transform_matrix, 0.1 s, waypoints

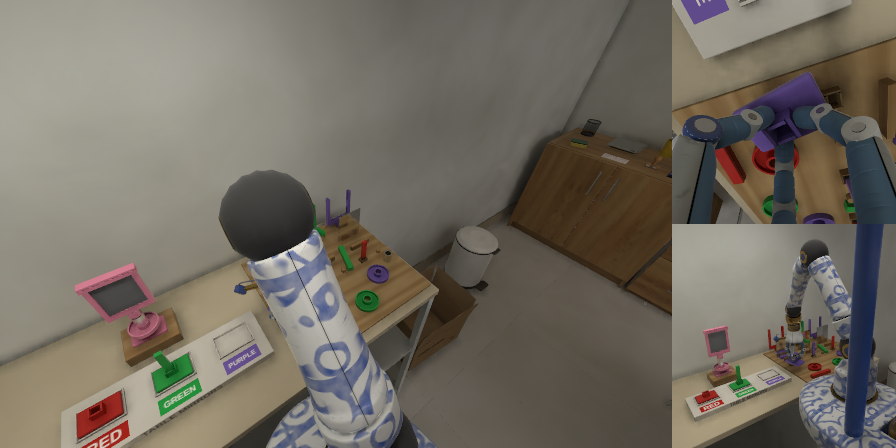R 459 -48 940, 1 0 -100, 66 -75 1, 20, tips 0 -18 146, 15 9 145, -16 9 146. Base. Camera 9 101 1618, 62 -45 -65, -59 -81 0
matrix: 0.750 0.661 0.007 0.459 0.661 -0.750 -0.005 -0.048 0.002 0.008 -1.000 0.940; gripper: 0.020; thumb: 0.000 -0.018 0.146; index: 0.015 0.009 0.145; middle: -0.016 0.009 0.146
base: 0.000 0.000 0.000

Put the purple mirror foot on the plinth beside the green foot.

matrix: 0.385 0.923 0.010 0.471 0.923 -0.385 -0.004 -0.003 0.000 0.011 -1.000 0.956; gripper: 0.006; thumb: 0.000 -0.010 0.142; index: 0.007 0.004 0.141; middle: -0.007 0.003 0.141
base: 0.001 0.000 0.000
